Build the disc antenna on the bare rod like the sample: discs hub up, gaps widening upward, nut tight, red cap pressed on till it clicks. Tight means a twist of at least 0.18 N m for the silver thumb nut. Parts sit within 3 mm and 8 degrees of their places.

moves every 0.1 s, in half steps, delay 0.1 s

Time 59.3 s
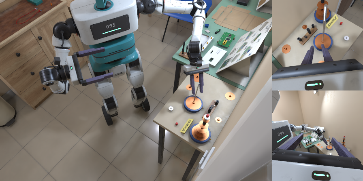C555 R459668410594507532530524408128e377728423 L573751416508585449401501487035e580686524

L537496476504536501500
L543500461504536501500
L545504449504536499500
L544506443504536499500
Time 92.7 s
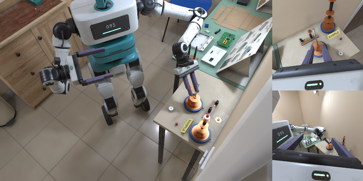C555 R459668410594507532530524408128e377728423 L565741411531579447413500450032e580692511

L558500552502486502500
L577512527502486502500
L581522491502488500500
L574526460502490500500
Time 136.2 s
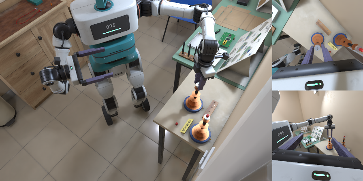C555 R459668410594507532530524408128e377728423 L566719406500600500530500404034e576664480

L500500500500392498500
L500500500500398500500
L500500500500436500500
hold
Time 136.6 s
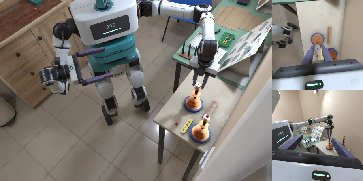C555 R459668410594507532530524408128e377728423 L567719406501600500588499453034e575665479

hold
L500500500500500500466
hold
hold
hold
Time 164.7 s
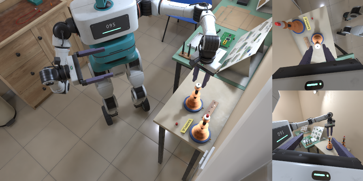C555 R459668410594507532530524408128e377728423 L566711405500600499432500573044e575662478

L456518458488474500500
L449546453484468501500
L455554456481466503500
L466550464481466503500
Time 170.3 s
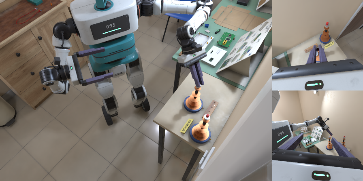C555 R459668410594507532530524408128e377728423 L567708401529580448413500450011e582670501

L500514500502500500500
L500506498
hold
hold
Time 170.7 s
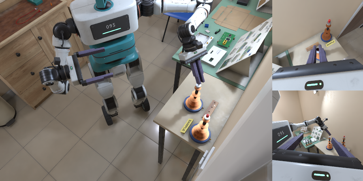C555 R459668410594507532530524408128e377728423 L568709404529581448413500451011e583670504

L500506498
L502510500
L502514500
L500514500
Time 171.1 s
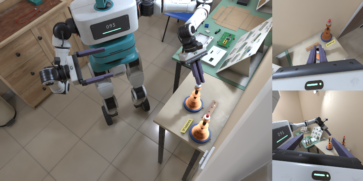C555 R459668410594507532530524408128e377728423 L568710404529581448413500451011e583670504

hold
L500504500
hold
hold
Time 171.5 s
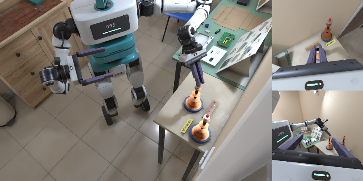C555 R459668410594507532530524408128e377728423 L568712404529581448413500451011e583671504

L500504500
L500510500
L500514500
L500516500
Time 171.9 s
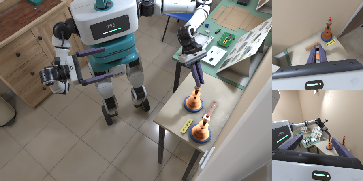C555 R459668410594507532530524408128e377728423 L568713404529580448413500451011e583671504

hold
hold
hold
L502504500e499492496
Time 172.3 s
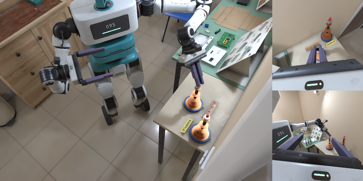C555 R458668410594507532530524408128e377728423 L568714404529580447413500451011e583671505

L502496500
L500494500
hold
hold
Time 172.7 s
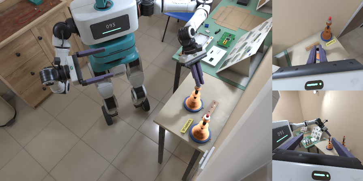C555 R459669410594507532530524408128e377728423 L568714404529581449413500451011e583670504

L500496500
L502498500500500498519
L502500500
hold
hold
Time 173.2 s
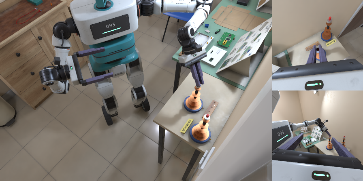C555 R459668410594507532530524408128e377728423 L568714404529581449413500451011e583670504

hold
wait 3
L498500500
L498496502
L495472507
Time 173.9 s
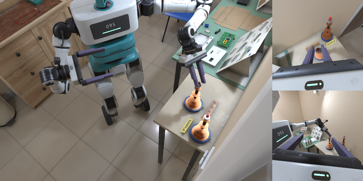C555 R459668410594507532530524408128e377728423 L568713404530581449413501451030e583670504

L491448517
L483442530
L475444540
L471448550
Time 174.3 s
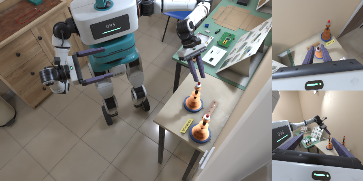C555 R459668410594507532530524408128e377728423 L566704407530580448413501451030e583668505

L471456552
L480474533
L494492511
hold
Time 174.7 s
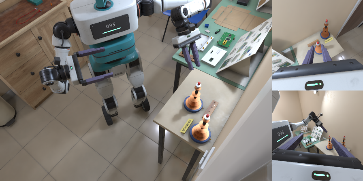C555 R459668410594507532530524408128e377728423 L560695417530580448413501451030e583665509

hold
hold
hold
hold
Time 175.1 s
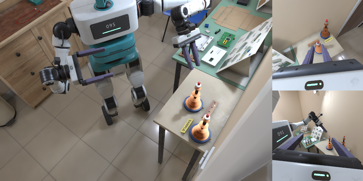C555 R459668410594507532530524408128e377728423 L560695417530580449413501451030e583665509

hold
hold
hold
hold
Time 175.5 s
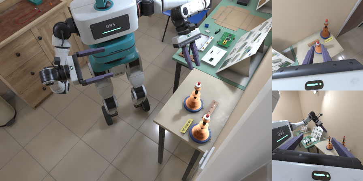C555 R459668410594507532530524408128e377728423 L560695417530581449413501451030e583665509

hold
hold
hold
hold
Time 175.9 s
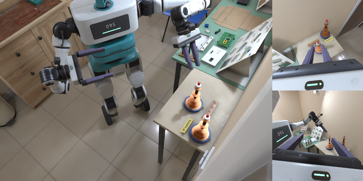C555 R459668410594507532530524408128e377728423 L560695417530581449413501451030e583665509

done
